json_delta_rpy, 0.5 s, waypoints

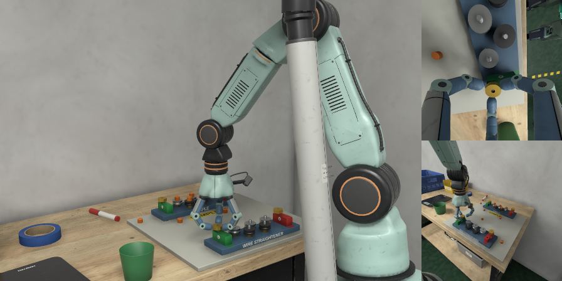R 315 141 61, 0 0 -100, -74 67 0, 32, tips 0 -24 133, 21 12 133, -21 12 133. Base. Camera -599 803 509, 80 -57 -19, -58 -81 -2

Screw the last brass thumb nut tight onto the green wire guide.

{"arm": {"position": {"x": 0.2, "y": 0.2, "z": -0.2}, "rotation": {"roll": 0.0, "pitch": 0.1, "yaw": 37.9}, "grip": 0.16, "thumb": {"thumb_x": 0.0, "thumb_y": 5.0, "thumb_z": 0.0}, "index": {"index_x": -4.0, "index_y": -2.0, "index_z": 0.0}, "middle": {"middle_x": 4.0, "middle_y": -3.0, "middle_z": 0.0}}, "base": {"forward": -0.1, "left": -0.2, "turn_left": 0.0}}
